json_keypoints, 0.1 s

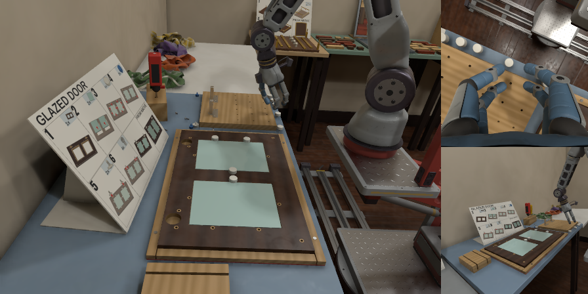R 575 -200 895, -32 -15 -94, -42 91 0, 31, tips 19 -24 147, 18 24 147, -18 24 146, -18 -23 146. Base. Camera 800 875 1356, -3 -85 -53, -100 0 5
{"arm": {"points": [613.1, -182.4, 1007.4, 585.7, -223.7, 895.2, 564.2, -177.2, 895.0], "thumb": [18.6, -23.5, 146.6], "index": [18.4, 23.7, 146.6], "middle": [-18.4, 23.6, 146.5], "ring": [-18.4, -23.2, 146.4]}, "base": [0.0, 0.0, 0.000]}

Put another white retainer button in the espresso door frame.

{"arm": {"points": [584.3, -212.9, 1000.7, 552.2, -249.6, 888.1, 537.4, -200.4, 888.1], "thumb": [18.6, -23.6, 146.6], "index": [18.4, 23.8, 146.5], "middle": [-18.4, 24.0, 147.0], "ring": [-18.4, -23.3, 146.3]}, "base": [0.0, 0.1, 0.000]}
